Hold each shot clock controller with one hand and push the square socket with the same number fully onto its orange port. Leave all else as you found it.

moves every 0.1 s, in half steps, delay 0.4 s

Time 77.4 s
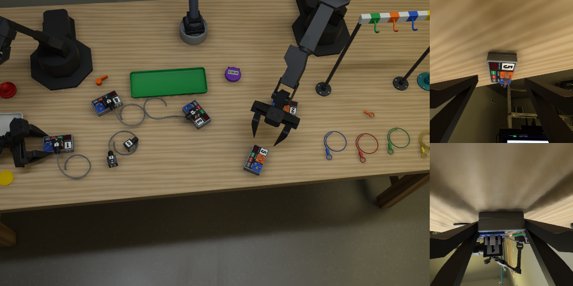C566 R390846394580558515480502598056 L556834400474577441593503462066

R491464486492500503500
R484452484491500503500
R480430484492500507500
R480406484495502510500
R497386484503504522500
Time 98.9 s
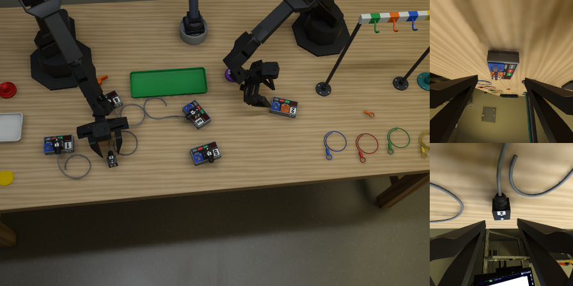C566 R436841385516580442598494519045 L566838439569569479521508597066

R507510485 L513522494
L509512495
R505498490496498499474 L505504496498500501479
hold
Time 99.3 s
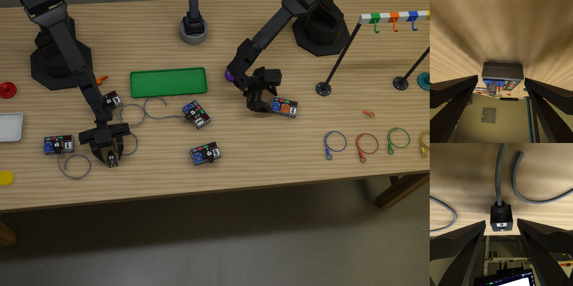C566 R437847382516580442598494518045 L569846439569569480521508598066

hold
R504494494
hold
R505494496499500498500
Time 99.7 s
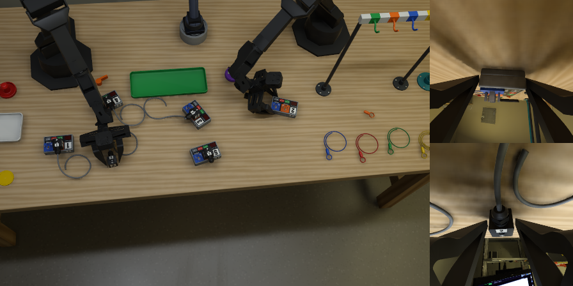C566 R437848382516580442598495519035 L570849438569569480521508597058

R504492494 L502492495
R504474492495500498500 L499472492497500503500
R502452489492502496500 L496446489494500506500
R502430487 L495422485492504507500
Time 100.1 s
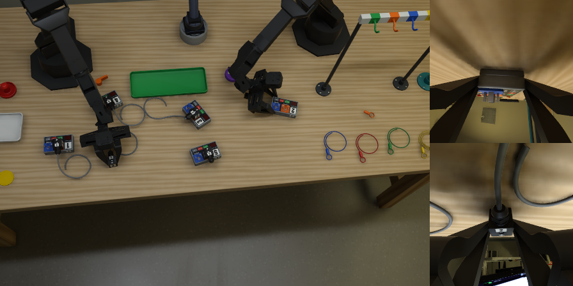C566 R437848381516579441598495519027 L570849438569569480521508597054

R506406485490502495500 L490402478489512510500
R514378485489502493500 L484400465487528511500
R523358486490500491500 L477412453485546512500
R536338488490496491500 L465432442483568512500
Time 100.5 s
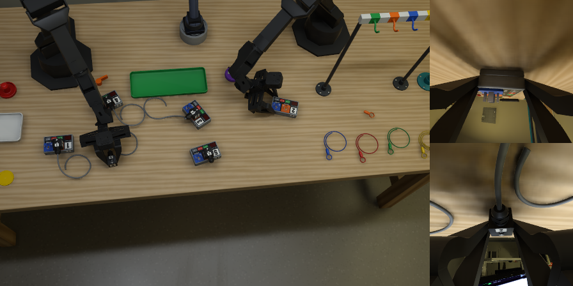C566 R437848382515580442598496520027 L571848439570569480521506597054

R546326493492494490500 L450446435483586512500
R563324499494486489500 L434454438484598510500
R581332508497480491500 L423456448486606507500
R606368514501470491500 L414456466486608503500
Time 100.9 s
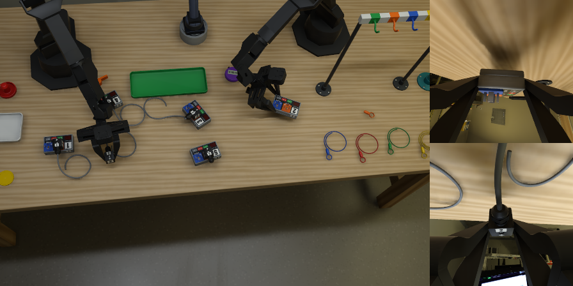C566 R438835380515579441598498521027 L569838434564570468536510593054

R629406519502464493500 L407456483487610500500
R650436524502460495500 L403460506489610498500
R667464529501456497500 L401464526490610495500
R672476540499456498500 L409472542492604494500
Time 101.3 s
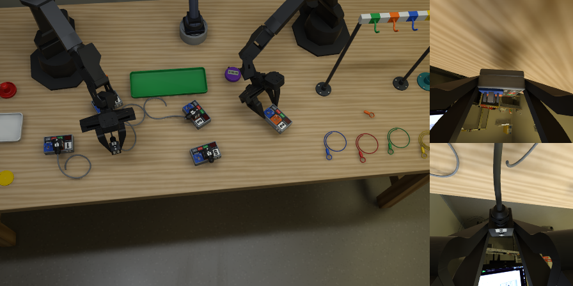C566 R447814380520579443596496529027 L560837425537569438577514562054

R674480552499454496500 L418484551492594494500
R674482563499454496500 L439512551495574493500
R670484570499454496500 L460540543500554494500
R665486580499454496500 L476552529502532495500
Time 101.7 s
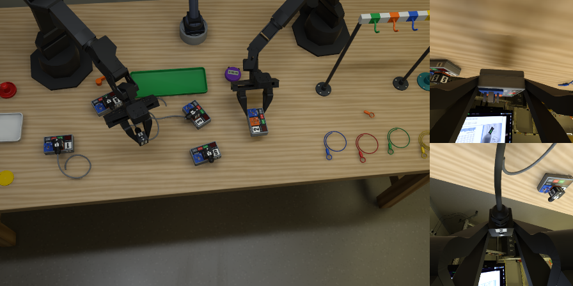C566 R469805384533580450587494549027 L546836426499567426599511508054

R660490589499456496500 L489560517
R652494598498456494500 L496552508
R644500605498458494500 L499536503
R631516603497460492500
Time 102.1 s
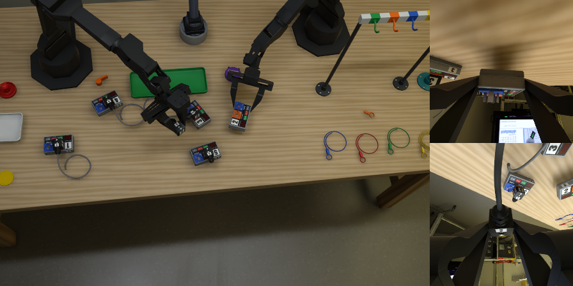C566 R495805394545580460573494569027 L538841433474568431595507471054

R616538597497464492500
R594572582498470494500 L500504500
R573596566498478494500 L502504499499500498500
R555604549499484496500
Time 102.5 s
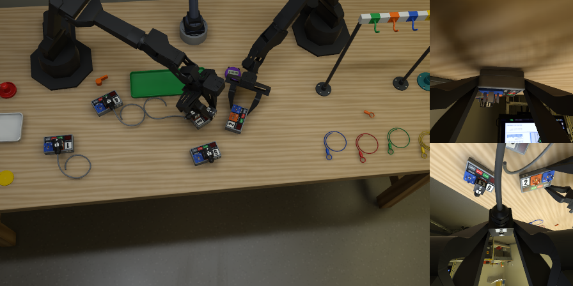C566 R517806409553580471555494584027 L537849434472569433594506467054

R541602534499490496500
R532580519499494496500
R528552507498496494500
R522526501498498494500
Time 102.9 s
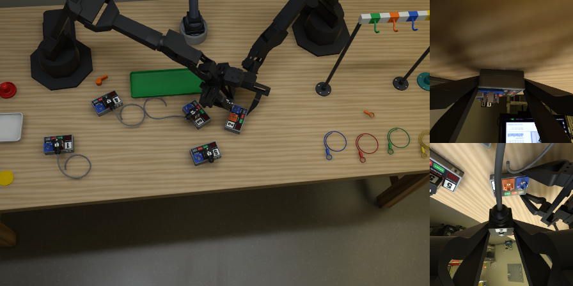C566 R531819421558579480541493591027 L537849434471569433594506466054

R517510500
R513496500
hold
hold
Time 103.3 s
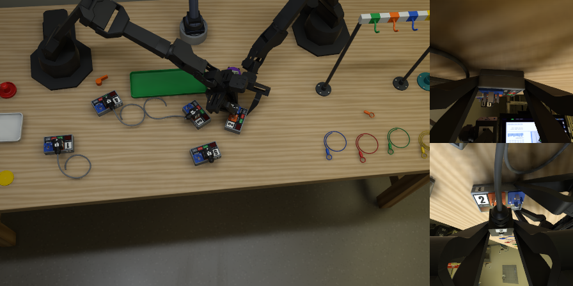C566 R536833424559578482537493593027 L537849434472569433594506466054

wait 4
R507460495497500491500
R506444494495500485500
R504440488491500480500
R500438483490502476500
R502432480488502472500
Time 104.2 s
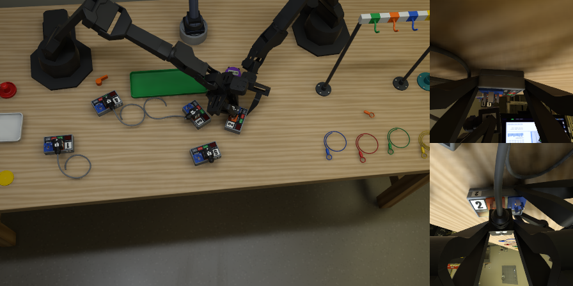C566 R536836424559578482537493593027 L537849434472569433594506466054

R502430480486500473500
R503432484487500475500
R502434489
hold
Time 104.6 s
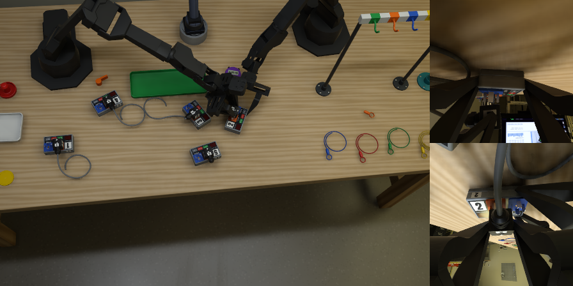C566 R536837424562576481537494593027 L537849434472569433594506466054

R504436492495500485500
hold
hold
hold
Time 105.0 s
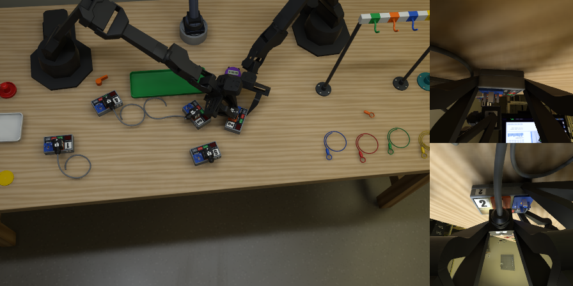C566 R536836422567571478537495593027 L537849434472569433594506466054

hold
hold
R505444496
R505456496497500491500
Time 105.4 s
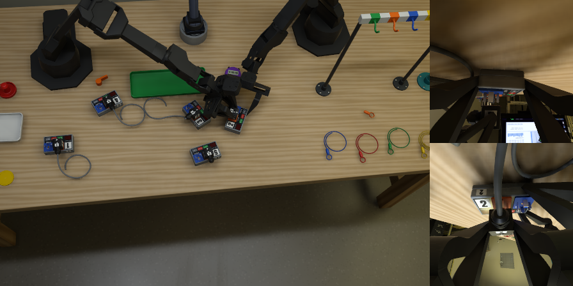C566 R536836421568570478536495593027 L537849434472569433594506466054

R505472496498500494500
R505488496499500496500
R505494496
R505496496
R502496495
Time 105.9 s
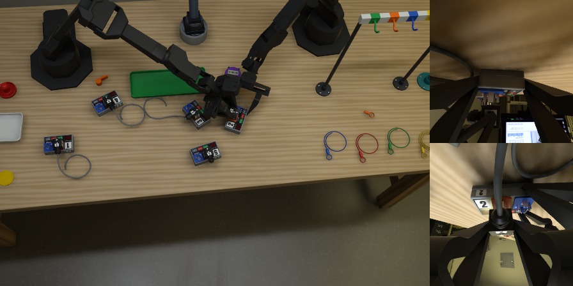C566 R536836422568569478536494593027 L537849434472569433594506466054

R501496496499500498500
R497508497501502502500
R493524498501502504500
R490540501503500508500
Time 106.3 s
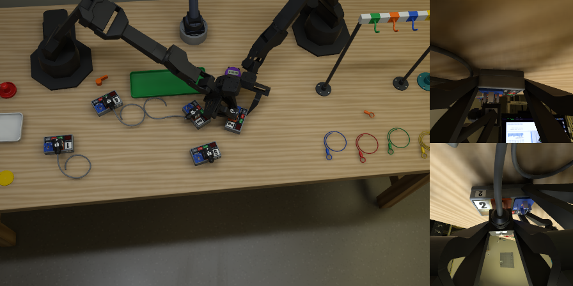C566 R536837422569569478536494593027 L537849434472569433594506466054

R486554503504500511500
R484556503
hold
hold
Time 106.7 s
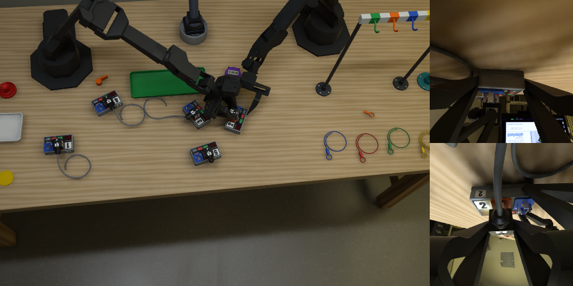C566 R536837421569569477537494593027 L537849434472569433594506466054

hold
hold
hold
hold
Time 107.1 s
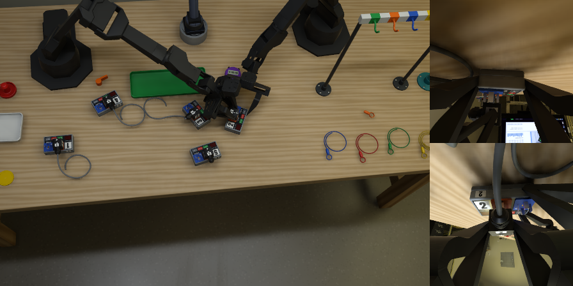C566 R536837421569569477537494593027 L537849434472569433594506466054

R496508501501500502500
R506470498496500495500
R506460500495500493500
hold
R507458502
R507456502497500491500
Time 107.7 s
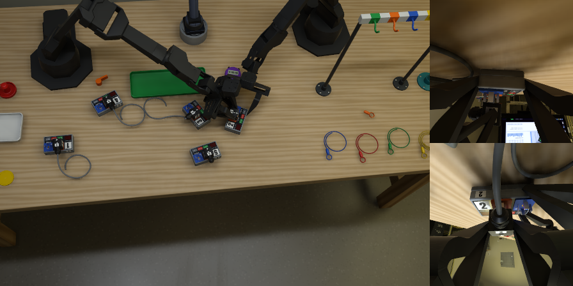C566 R536837421569569477537494593027 L537849434472569433594506466054

hold
R507458502
R506462506497500492500
R505470509498498494500
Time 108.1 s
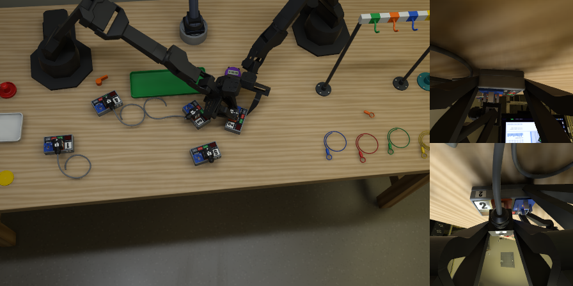C566 R536837421569569477537495593027 L537849434472569433594506466054

R503478508499498496500
R499488503499500498500
R497502503501500502500
R493516505501500504500
R493518505
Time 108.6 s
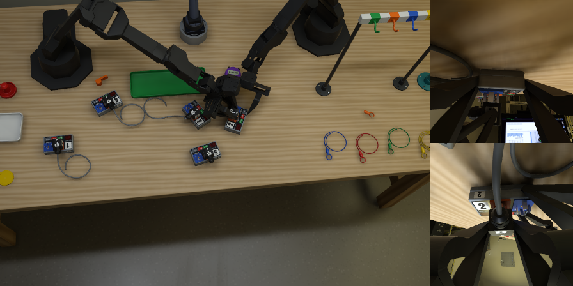C566 R536837422569569477537495593027 L537849434472569433594506466054

hold
hold
hold
hold
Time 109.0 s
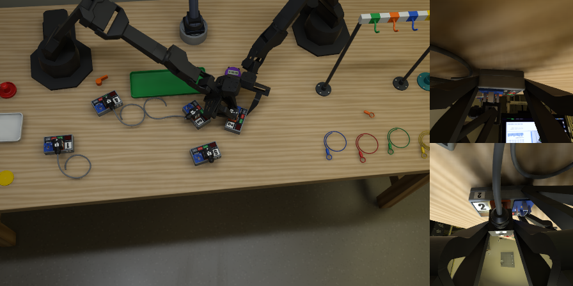C566 R536838422569569477537495593027 L537849434472568433594505466054

L503504501
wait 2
R497502503501500502500
R501488502499500498500
R504484499497500497500
hold
R500496500497500499500
R497512503501500502500
R491530505502500506500
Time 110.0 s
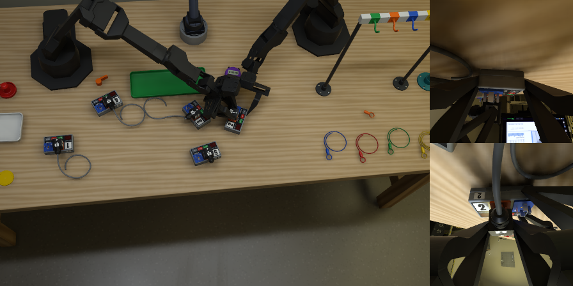C566 R536838422569569477537494593027 L537849434472568433594505466054

R487542506503500509500
R487544506
hold
R487540506
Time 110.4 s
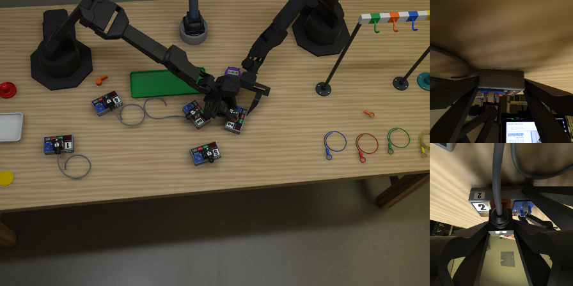C566 R536838422569569476537495593027 L537849434472568433594506466054

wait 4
R498500501501500502500
R505466496498500494515
R507458495497500492500
R509456495
hold
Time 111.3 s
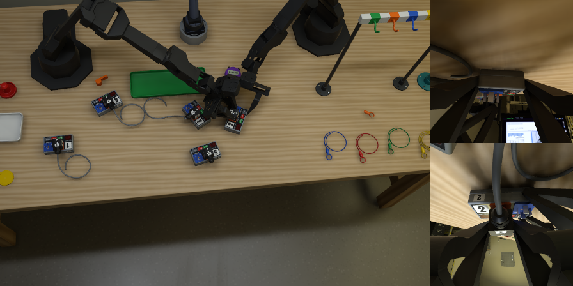C566 R536839422569569476537495593027 L537849434472568433594505466054

R509452497
R511434496497500491500
R512412498496500489500
R512396498
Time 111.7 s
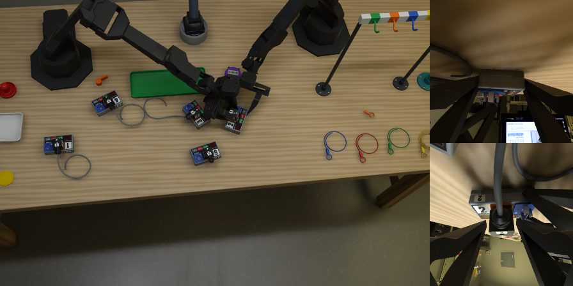C566 R535839422568569476537495593042 L537849434472568433594506466054

R513382500496498489500
R511382502
R510392503496498489474
R509406501
R509418501
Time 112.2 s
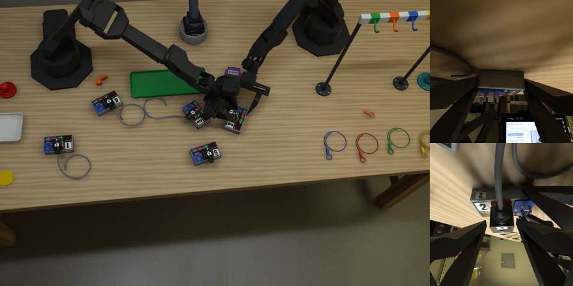C566 R535836422568570476538495593042 L537849434472568433594506466054

hold
hold
hold
R511432501496500489500
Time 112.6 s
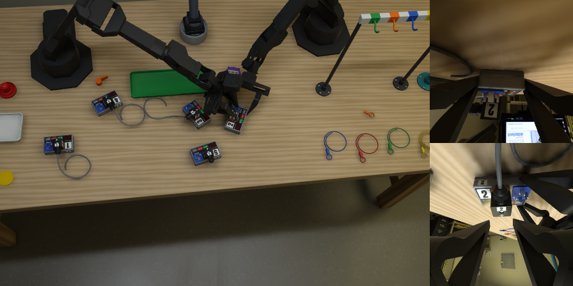C566 R535831422567570477537495593028 L537849434472568433594506466054

R506460500497500492500
R504490501499500496500
R504500499
R504506499
R502508499
R500510500498500501500
